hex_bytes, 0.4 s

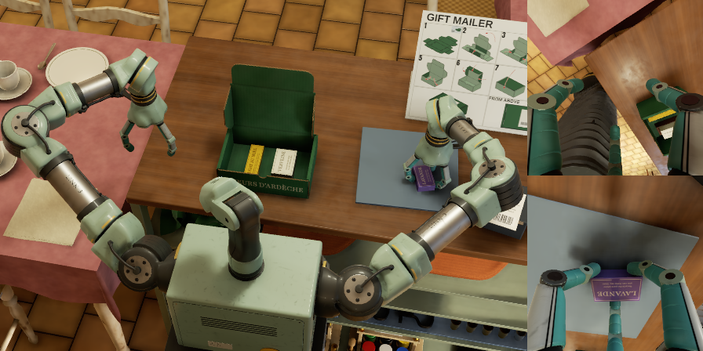R 388 1532 1182, 0 100 0, -44 0 -90, 52, tips 0 -33 145, 27 12 145, -34 20 146. L -305 1381 1192, 1 100 0, 17 0 98, 99, tips 0 58 147, 50 -29 147, -50 -29 147. Base. Camera 1555, -2 79 61, 100 3 0

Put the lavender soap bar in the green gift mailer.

7368B45C07FF800810C3F80080E7FA7E581180C81E7E97F88008008008008008004CA800800800800800800800800800800800800
